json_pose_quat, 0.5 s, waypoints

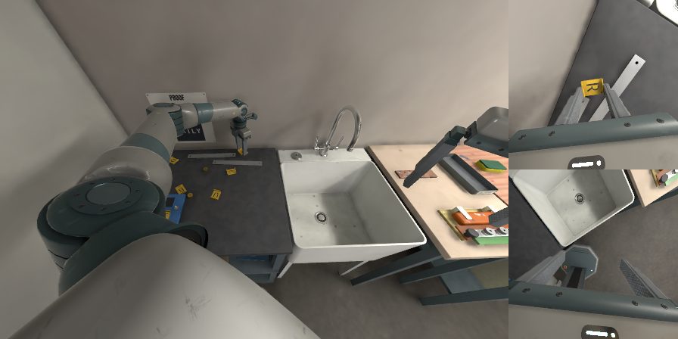R 505 -138 416, 0 0 -100, 0 -100 0, 128. L 643 569 48, 0 0 -100, -25 -97 0, 48. Base. Head 39 48. Camera 118 51 706, 52 42 -75, 63 -78 0
{"right": {"position": [0.505, -0.138, 0.416], "rotation": [0.000, 1.000, 0.000, -0.001], "gripper": 0.128}, "left": {"position": [0.643, 0.569, 0.048], "rotation": [0.002, -0.992, 0.128, -0.001], "gripper": 0.048}, "base": [0.000, 0.000, 0.000], "head": [0.680, 0.840]}

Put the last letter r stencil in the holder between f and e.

{"right": {"position": [0.504, -0.138, 0.416]}, "left": {"position": [0.506, 0.605, 0.061], "rotation": [-0.002, -0.987, -0.163, -0.001], "gripper": 0.044}}
